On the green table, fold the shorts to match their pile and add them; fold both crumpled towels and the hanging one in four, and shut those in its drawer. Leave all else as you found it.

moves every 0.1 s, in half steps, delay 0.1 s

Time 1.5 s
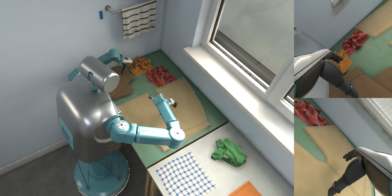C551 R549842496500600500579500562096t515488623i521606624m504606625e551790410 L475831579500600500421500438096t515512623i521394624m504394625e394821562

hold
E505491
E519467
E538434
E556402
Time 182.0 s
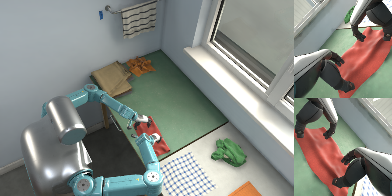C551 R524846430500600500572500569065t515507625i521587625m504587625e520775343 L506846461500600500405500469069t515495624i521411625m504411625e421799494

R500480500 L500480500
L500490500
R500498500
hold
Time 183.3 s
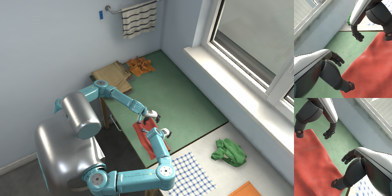C551 R539842436500600500572500569069t515505624i521589625m504589625e534774349 L521842468500600500405500470069t515495624i521411625m504411625e435798501

L500500500
hold
hold
hold
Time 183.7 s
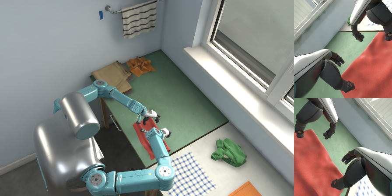C551 R538842436500600500572500569069t515505624i521589625m504589625e533774349 L520842467500600500405500470069t515495624i521411625m504411625e435798501

R502498501500494500500t500504500i500495500m500495500 L495498497500506500500t500495500i500505500m500505500
R505496503500488500500t500505500 L488496493500514500500t500494500
R507494504500480500500t500505500i500495500m500495500 L483494490500522500500t500494500i500505500m500505500
R506492506500474500500t499500500i500499500m500500501 L478492486500528500500t500497500i500502500m500501500
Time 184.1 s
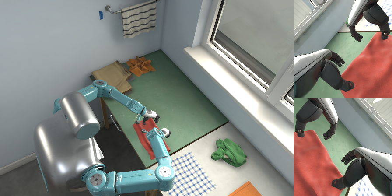C551 R538842436500600500568500573061t515508625i521585625m504585625e534773348 L518842466500600500403500476060t515491624i521416625m504415625e433798502

R509492505500472500500t500504500i500497500m500499500 L476492485500532500500t500494500i500504500m500502500
R507494507500470500500t500501500i500498500m500498500 L474494484500532500500t500499500i500501500m500501500
R505496508500468500500t500502500m500499500 L475496483500534500500t500495500i500504500m500503500
R505496508502466501500t500506500i500495500m500497500 L477496484500536500500t500502500i500499500m500501500
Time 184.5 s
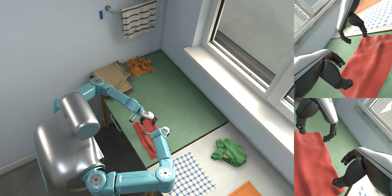C551 R540840437500600500551500586057t515511625i521582625m504583625e534772346 L513840463500600500400500499054t515487624i521419625m504417625e428797505

R505498508502466501500t500501500i500499500m500499500e500490500 L479498485499534502500i500499500
R503498507500468500500i500501500 L479498485499534502500
R500498507500468500500 L481500486500534500500t500501500
R499500509500466500500 L482500487500536500500
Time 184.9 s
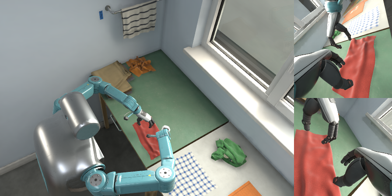C551 R540840439500600500529500596054t515513625i521581625m504582625e534771346 L509840460500600500403500525055t515488624i521418625m504418625e425795507

R495502511500466500500 L485502482500536500500e497490505
R492502516500466500500 L489502477499534502500
R490506520500466500500 L493504472499534502500
R488508523500466500500 L496508469500534500500
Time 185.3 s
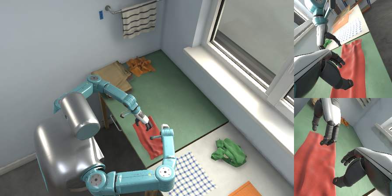C551 R539840442500600500504500600055t515512625i521582625m504582625e534774349 L506840455500600500413500549055t515488624i521418625m504418625e426794507

R484510526500466500500 L498510466500534500500
R483512527500466500500 L499512464499536502500
R484514530500466500500 L505514465499536502500
R484518530501466498500 L508518467500534500500
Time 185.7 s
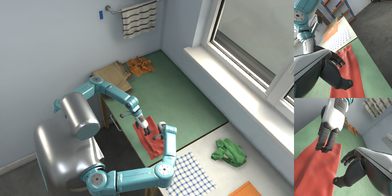C551 R536842447499600500479500598055t515512625i521582625m504582625e532780356 L506842448500600500428500570055t515488624i521418625m504418625e431796504

R483522527501468498500 L511522471500532500500
R484526523500472500500 L510524476498530499500
R487526520500478500500 L510526483498524499500
R491524515500484500500e487512529 L507524488500516500500
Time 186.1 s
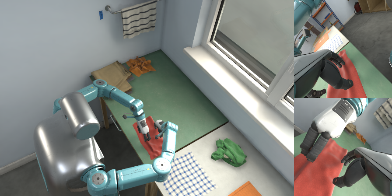C551 R532847453499600500458500591055t515512625i521582625m504582625e529787365 L508847442500600500446500584055t515488624i521418625m504418625e436799500

R495516509 L504516493502508501500
hold
hold
hold
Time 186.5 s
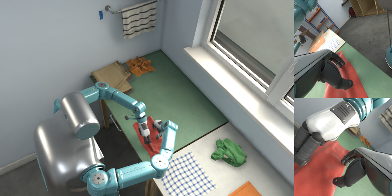C551 R531850455500600500454500589055t515512625i521582625m504582625e528787367 L509850441499600500451500587055t515488624i521418625m504418625e437800498

R501502498 L502502501
R501506498 L502506501
R500512500 L502510501
R497514501 L502514501
R498516499 L502516501
